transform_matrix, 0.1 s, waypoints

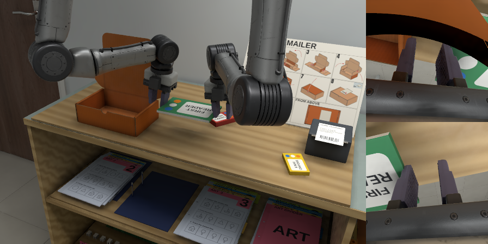R 208 -110 923, 0 -11 -99, 0 -99 11, 31. L 207 111 919, -1 11 -99, 0 -99 -11, 31. Base. Camera -733 -394 1404, 81 36 -47, 41 -91 2
right matrix: 1.000 -0.001 0.004 0.208 -0.001 -0.994 -0.111 -0.110 0.004 0.111 -0.994 0.923; gripper: 0.031
left matrix: 1.000 -0.002 -0.007 0.207 -0.002 -0.994 0.114 0.111 -0.007 -0.114 -0.993 0.919; gripper: 0.031
base: 0.000 0.000 0.000

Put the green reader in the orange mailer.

right matrix: 1.000 0.013 0.008 0.208 0.014 -0.994 -0.105 -0.107 0.007 0.105 -0.994 0.923; gripper: 0.032
left matrix: 1.000 0.001 -0.005 0.207 0.001 -0.994 0.106 0.109 -0.005 -0.106 -0.994 0.921; gripper: 0.032
